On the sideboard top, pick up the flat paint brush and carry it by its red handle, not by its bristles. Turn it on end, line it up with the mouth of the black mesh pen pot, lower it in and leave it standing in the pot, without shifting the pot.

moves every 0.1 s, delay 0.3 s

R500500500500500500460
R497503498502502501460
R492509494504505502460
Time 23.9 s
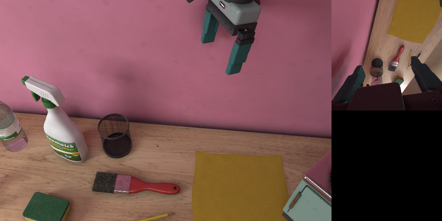C551 R531614377489599494541499409094e587512333

R486517488506508505460
R480525483508511508470
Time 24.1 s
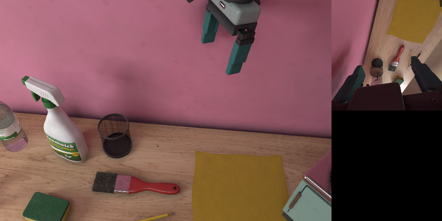C551 R530615377488599496539501408083e587512332

R476531480509512510500
R474535478508512512500
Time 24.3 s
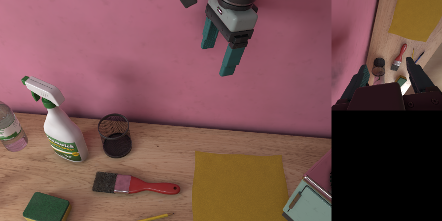C551 R526619374483599502532507406054e586512332

R474538476506511514500
R474541475504510514500
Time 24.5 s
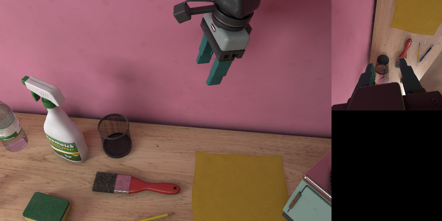C551 R522624370478597508525513404045e584512331

R475542476502508515500
R477544476500506515500e454522523
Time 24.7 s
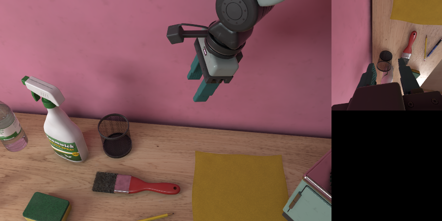C551 R516633365470594515515520403045e579514331

R480545477498503515500e451530531
R480546476495500516500e448540539
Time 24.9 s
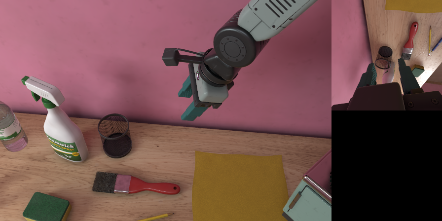C551 R510644359459589519505523403045e569517334

R483545477492499516500
R485545478490500516500
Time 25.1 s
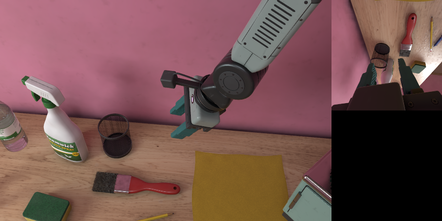C551 R507651355452586518502522402045e559523339

R489539483490503515500e468561552
R493530489491504512500e480555546
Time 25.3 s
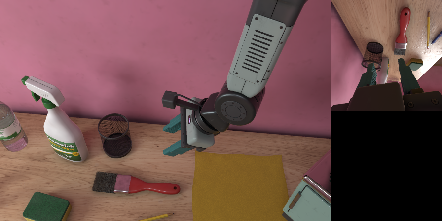C551 R503661350443581514500517401045e548533348

R496522494493504509500e489543534
R498516496495504506500e494533524
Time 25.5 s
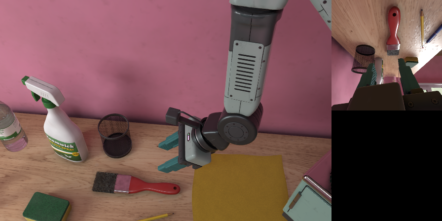C551 R500670346434575509497509400045e540546359

R499510497497503504500e498521516
hold
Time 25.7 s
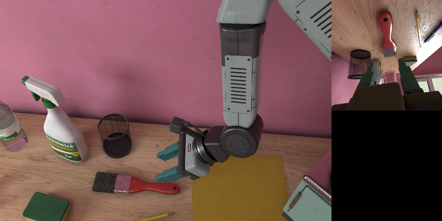C551 R499674344430571507494503400045e538555366

hold
R499501500
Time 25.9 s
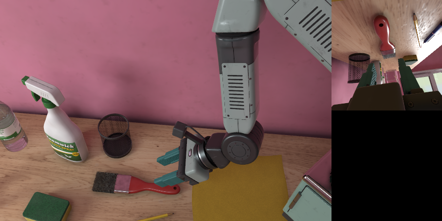C551 R499677344428569507491501400045e537560369

R495506501
R490512501
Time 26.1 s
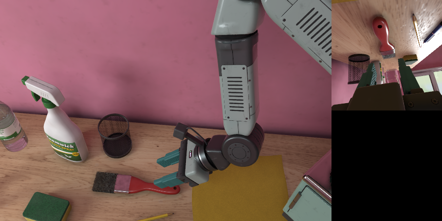C551 R499677344428569507491500400045e537561370

R486521501
R483527501e494531513
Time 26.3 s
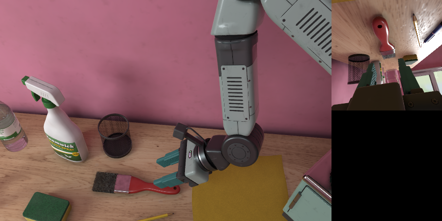C551 R498678344428569507491500400045e536562370

R486527501e497532514
R490523502
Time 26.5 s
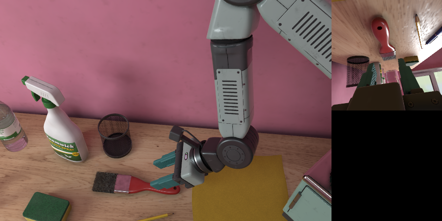C551 R494684344428569507491501400045e534566370

R494517501
R497513500
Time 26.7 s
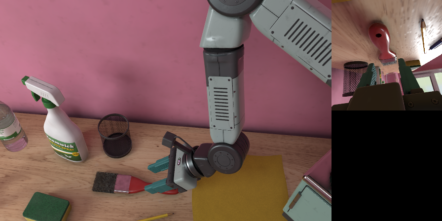C551 R492689344428569507491500400045e533573374

R499507500
hold
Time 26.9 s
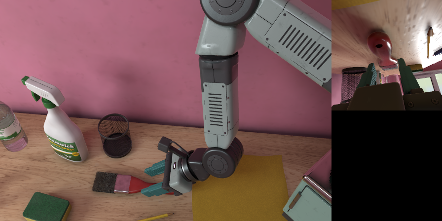C551 R491692344428569507491500400045e532577374

hold
R500500500500501500460
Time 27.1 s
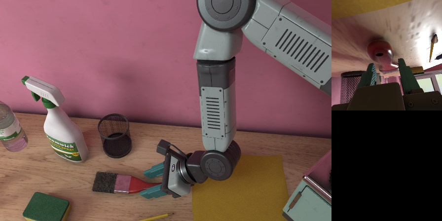C551 R490694344428569507491500400045e532579374

R500500500500501500460
R500500500499500500460
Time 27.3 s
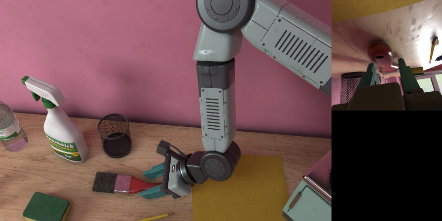C551 R490694344428569507491500400045e532579374

hold
R500500500500500500470
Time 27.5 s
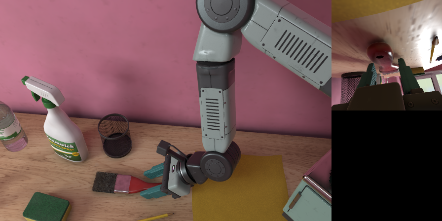C551 R490694344428569508490500401044e532579374

hold
hold
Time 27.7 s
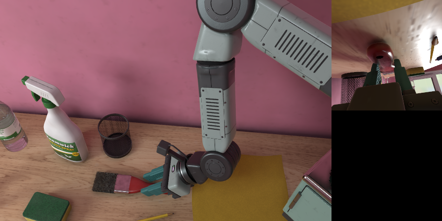C551 R490694344428569507490500400023e532579375

hold
hold
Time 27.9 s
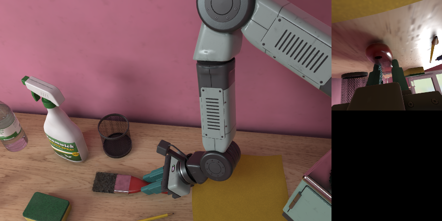C551 R490694344428569507490500400022e532579374

hold
R500493500
R499485500501499500500
R499477501504497499500
R500470501508494498500
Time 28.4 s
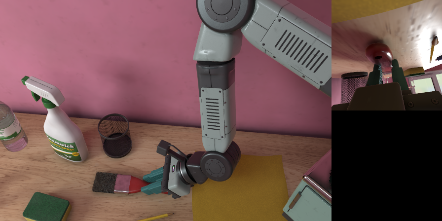C551 R490693344428569507490500400022e532578374

R499462502512491498500
R498456503514490497500
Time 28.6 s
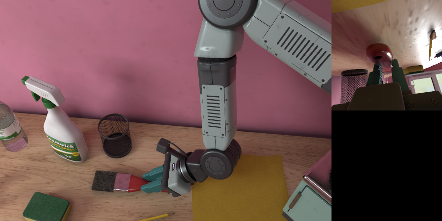C551 R490690344428569507491501400022e533573373

R497452505515489497500
R497453506515488497500
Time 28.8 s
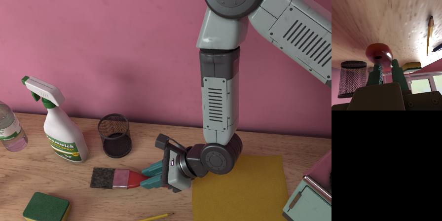C551 R490680345428569509499511401022e534563368

R495453507516488496500
R494454509516489496500
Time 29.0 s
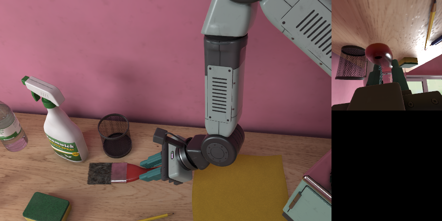C551 R490672345429570510505519402022e538551362

R492453512516489496500
R491455515515488496500
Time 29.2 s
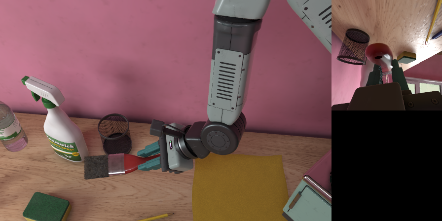C551 R489660347430570512517533407022e544540355

R488456518515488496500
R487460520515488495500
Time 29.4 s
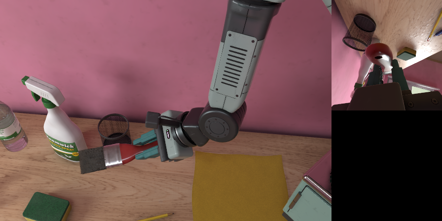C551 R487650350431571515525543413022e551531348

R486466521515488495500
R487475520515488495500
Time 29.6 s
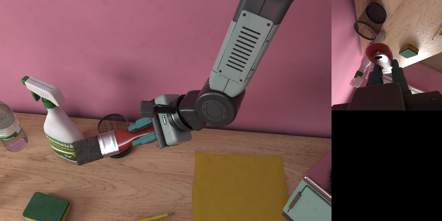C551 R485643352432571516532549419022e558524343

R489484517515489496500
R491489512515487495500
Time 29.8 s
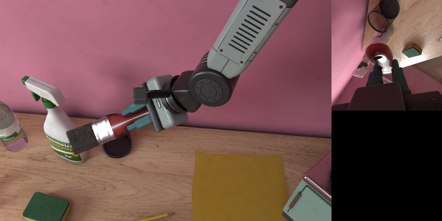C551 R482633358433572518544558431022e563521339

R495494507517484494500
R499498503520480493500
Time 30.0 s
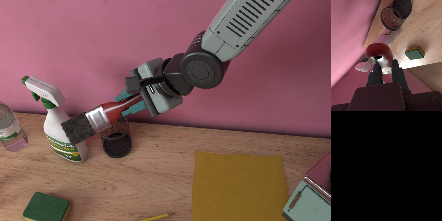C551 R480630361434572520549562439022e563520337

R500500500524474492500
R500500500526471491500
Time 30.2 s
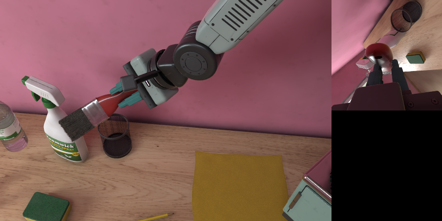C551 R478628363434572522557566452022e563520335

R500500500528469491500
R500500500529468490500
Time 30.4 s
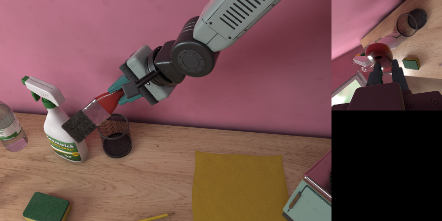C551 R478628363435572522567569473022e562520333

R500500500529468490500
R500500500527470490500
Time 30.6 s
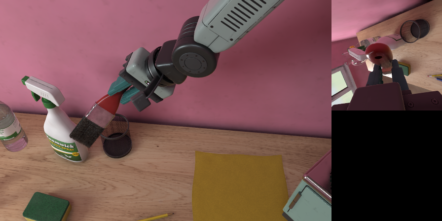C551 R478628363435572522575567504022e561520332

R500500500525473491500e495501487
R499500501521477493500e494502488
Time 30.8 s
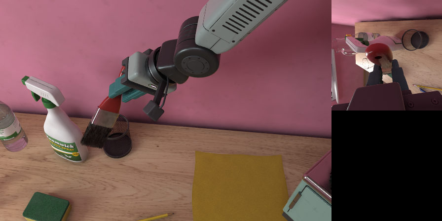C551 R478628363434572522573553543022e561520329

R495500508518481494500
R490500516516485494500
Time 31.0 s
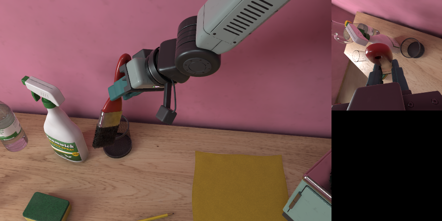C551 R478628363435572522567542561022e560520327

R486500521514488494500
R485500523514489494500
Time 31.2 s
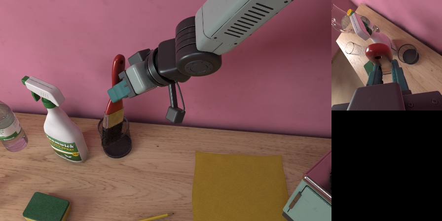C551 R477628365435572522555525579022e558521325

R487500520511491495500
R491500514507494497500
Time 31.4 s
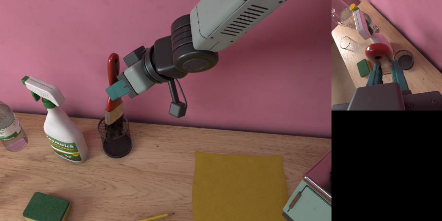C551 R475628368435572524550516585022e555523327

R495499508504497499500
hold
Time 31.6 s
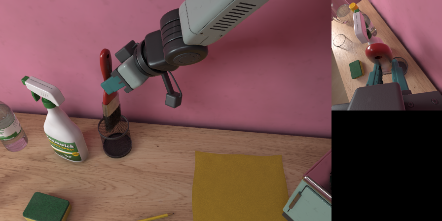C551 R472628373437573526543506590022e553524328

hold
R500500500
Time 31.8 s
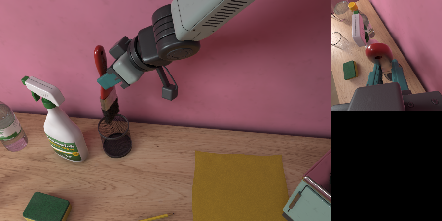C551 R470628375437573527540501592022e552525329

R500502500
R499510500
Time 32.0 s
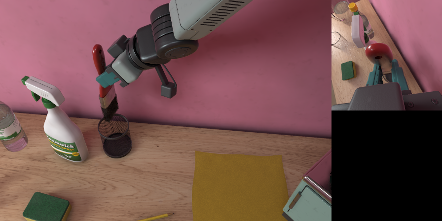C551 R470628376437573527540500592022e552525329

R499520500500501500500
R499530500
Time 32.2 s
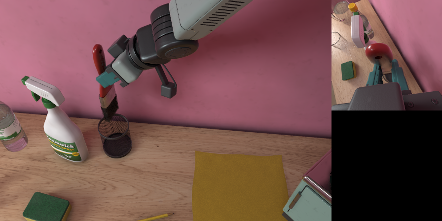C551 R470628376437573527540500592022e552525329

R498538501
R496543502499500499500
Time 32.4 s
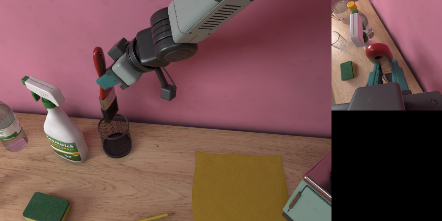C551 R469632376437573527540501592022e548527328

R494542503499500498500
R493537503499500498500
